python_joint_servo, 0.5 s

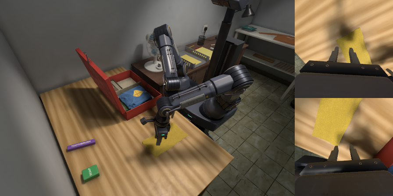R joints -25 35 19 107 -30 54 31, 368 31 82, 3 6 -100, 53 -85 -4, 36. L joints -7 38 11 84 -32 62 -1, 545 135 100, 11 1 -99, -52 -85 -7, 34. Torso joints 422. Base. Camera 888 473 802, -47 -59 -66, -79 61 2
right.servo_j([-0.439, 0.614, 0.329, 1.859, -0.532, 0.941, 0.538])
right.gripper.move(0.036)
left.servo_j([-0.120, 0.660, 0.188, 1.460, -0.563, 1.088, -0.019])
left.gripper.move(0.034)
torso.move(0.422)
base.move(0.000, 0.000, 0.000)

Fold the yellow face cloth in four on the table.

right.servo_j([-0.381, 0.684, 0.399, 1.773, -0.602, 0.999, 0.218])
left.servo_j([0.119, 0.573, 0.332, 1.559, -0.450, 0.983, -0.482])
left.gripper.move(0.037)
